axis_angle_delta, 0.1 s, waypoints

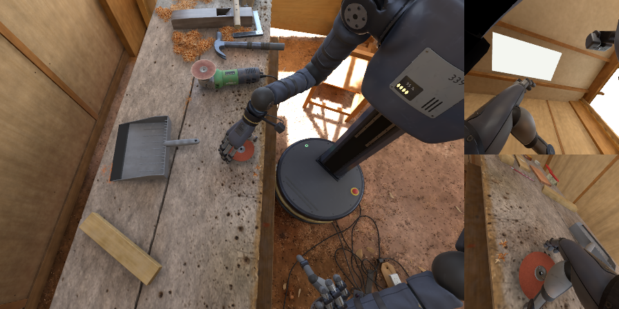R 428 -262 27, 0 7 -100, 100 -1 0, 96, tips 15 -21 118, 21 114 120, 4 115 121, -13 115 116, -28 112 97. L 551 110 254, -17 -96 21, -4 -21 -98, 96, tips 15 36 106, 21 -129 107, 4 -130 108, -13 -131 104, -30 -124 84. Camera 659 -17 793, -23 -31 -92, -77 63 -1

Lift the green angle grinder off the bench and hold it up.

right position: -1.3 -1.5 6.0; rotation: -0.01 -0.13 -0.99 7.9; thumb: 0.0 -0.1 -0.1; index: 0.0 0.1 -0.1; middle: 0.0 0.0 0.0; ring: 0.1 0.2 -0.1; little: 0.0 0.1 -0.1
left position: 0.0 0.0 0.1; rotation: 0.88 0.37 -0.29 0.7; thumb: -0.1 0.1 0.0; index: 0.0 0.0 0.0; middle: 0.0 0.0 0.0; ring: 0.0 0.0 0.0; little: 0.0 -0.1 -0.1
